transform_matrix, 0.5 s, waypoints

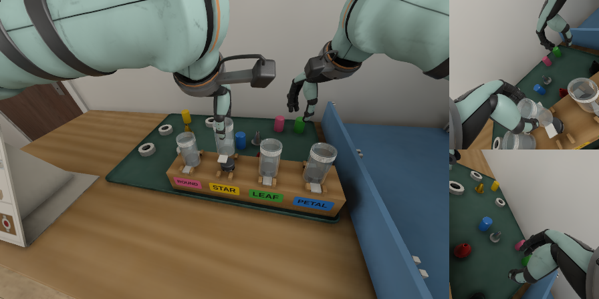R 644 -50 1002, -2 0 -100, 91 42 -2, 40, tips 13 13 105, 18 66 106, 3 65 105. L 531 103 1024, 1 0 -100, -99 -11 -1, 33, tips 13 -16 104, 17 -62 105, 3 -61 105. Base. Head 14 21. Camera 267 23 1197, 73 23 -64, 23 -97 -8
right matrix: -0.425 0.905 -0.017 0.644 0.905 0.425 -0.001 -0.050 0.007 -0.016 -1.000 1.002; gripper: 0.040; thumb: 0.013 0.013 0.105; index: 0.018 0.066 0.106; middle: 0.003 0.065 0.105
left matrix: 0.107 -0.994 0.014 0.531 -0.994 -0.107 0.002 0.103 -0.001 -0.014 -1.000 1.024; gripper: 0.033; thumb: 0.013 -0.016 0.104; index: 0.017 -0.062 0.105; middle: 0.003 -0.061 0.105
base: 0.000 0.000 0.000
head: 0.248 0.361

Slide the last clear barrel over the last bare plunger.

right matrix: -0.285 0.958 -0.001 0.753 0.958 0.285 0.005 -0.025 0.005 0.001 -1.000 0.956; gripper: 0.039; thumb: 0.012 0.013 0.105
left matrix: 0.098 -0.995 0.001 0.517 -0.995 -0.098 0.000 0.099 0.001 -0.001 -1.000 1.012; gripper: 0.017; thumb: 0.014 -0.029 0.102; index: 0.017 -0.053 0.103; middle: 0.004 -0.057 0.104
head: 0.247 0.359
